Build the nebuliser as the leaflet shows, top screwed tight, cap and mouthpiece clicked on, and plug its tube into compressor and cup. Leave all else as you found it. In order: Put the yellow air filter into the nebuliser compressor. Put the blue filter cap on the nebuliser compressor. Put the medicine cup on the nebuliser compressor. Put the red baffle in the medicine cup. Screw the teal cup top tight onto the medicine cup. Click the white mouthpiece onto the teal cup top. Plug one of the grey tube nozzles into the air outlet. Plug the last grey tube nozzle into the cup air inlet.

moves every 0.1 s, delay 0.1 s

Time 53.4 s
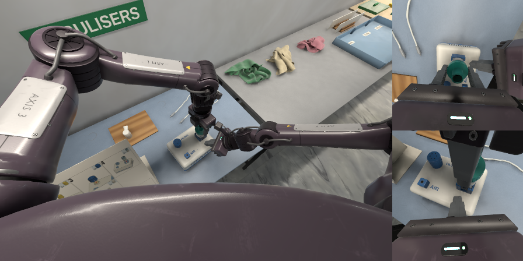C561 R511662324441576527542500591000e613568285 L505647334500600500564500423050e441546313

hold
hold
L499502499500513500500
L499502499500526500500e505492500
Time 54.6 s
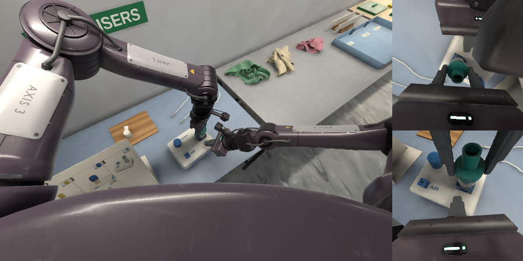C561 R511663325441576528542500591000e613569286 L505648335500600500445500416050e447536313

L497502498500550500500e507493498
L497502498500550500500e504498499
L497501498499550500500e501501500
L496501498499550501500e500501500
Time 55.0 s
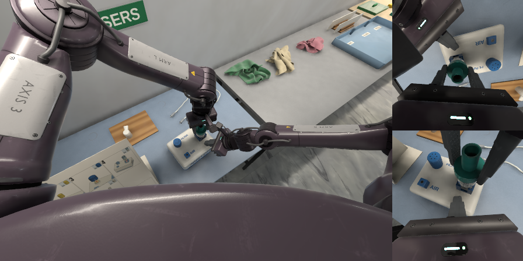C561 R511662325441576528542500591000e613569286 L505648334500600501403501476050e449531312

L496502499500550501500e499504501
L496501499500550500500e501500500
L496501499499550500500e502500500
L497501499500548501500e500504501
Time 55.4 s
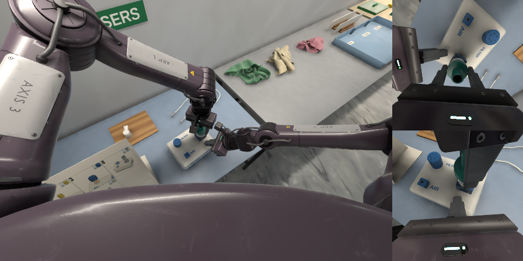C561 R511662324441576528542500591000e613569286 L504648334501600501412500548050e449531312

L497501499500539501500
L497501499499529501500e502501500
L497501499499516501500
hold
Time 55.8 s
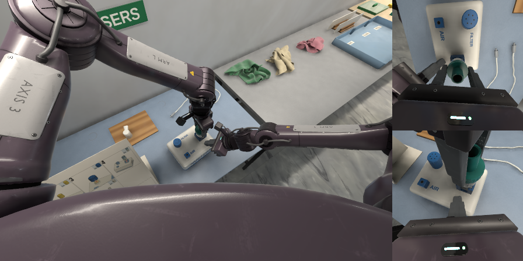C561 R511662324441576528542500591000e613569286 L504648334501600501454500589050e449531312

L497501499500501500500
hold
hold
L497501499499500501512
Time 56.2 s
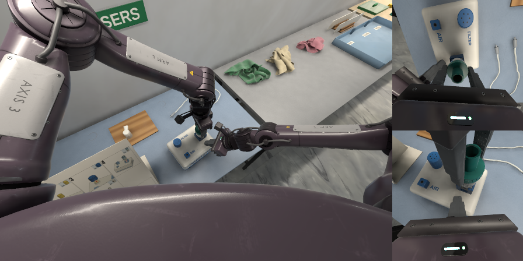C561 R511662324441576528542500591000e613569286 L504648334501600501458500591050e448531312

hold
hold
hold
L499500500500498500500
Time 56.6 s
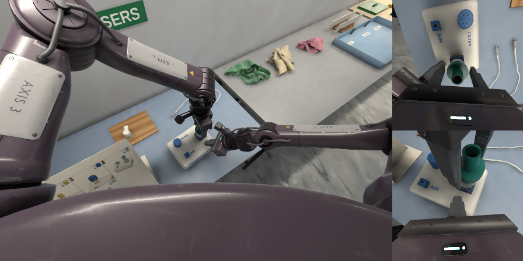C561 R511662324441576528542500591000e613569286 L504648334500600500458500591062e449532312

L499500499500487500500
L499500499500474500500
L500500499500462500500
L500499499500454500500
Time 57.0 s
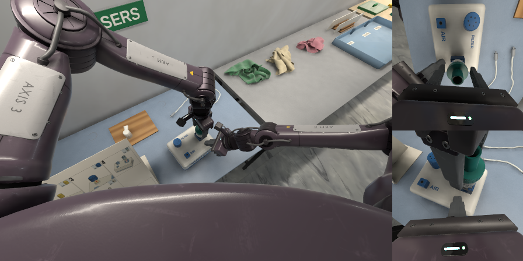C561 R511662324441576528542500591000e613569286 L504648334500600500441500581062e447534313

L500499499500451500500
L500500500500449500500
L500500500500449500500
L500500500500449500500e496513501
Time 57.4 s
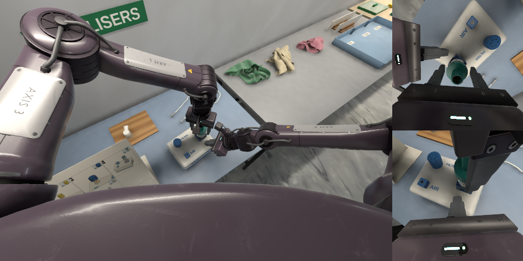C561 R511662324441576528542500591000e613569285 L505648334500600500402500520062e443541314

L500500500500450500500
L500500500500450500500
L499500500500449500500
L499500500500449500500
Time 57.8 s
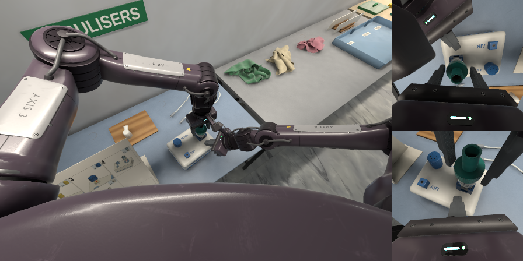C561 R511662324441576528542500591000e613569285 L505648334500600500416500446062e441547314

L499500501500450500500e502505501
L500500501500450500500e502502500
L500500501500449500500e503498500
L498500501500451500500
